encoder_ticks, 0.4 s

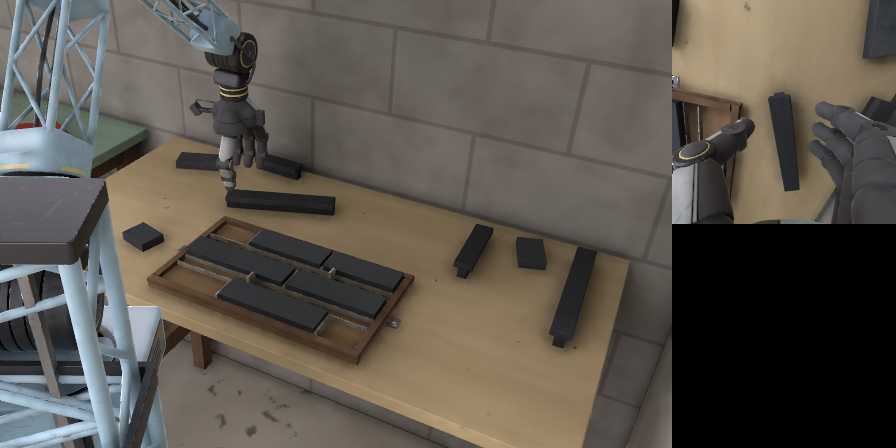R joints -1 38 -22 97 18 47 -12, 743 -174 96, 3 -1 -100, 96 -29 3, 78, tips 0 -53 176, 30 49 178, 0 49 178, -30 49 178. Torso joints 438. Base. Camera -620 -352 836, 84 -3 -54, -2 -100 2
2033,2481,1800,3148,2257,2585,1915,78,0,-53,176,30,49,178,0,49,178,-30,49,178,438,0,0,2048

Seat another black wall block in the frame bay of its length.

2003,2558,1816,2995,2250,2652,1941,79,0,-52,176,30,50,178,0,49,178,-30,49,178,438,0,0,2048
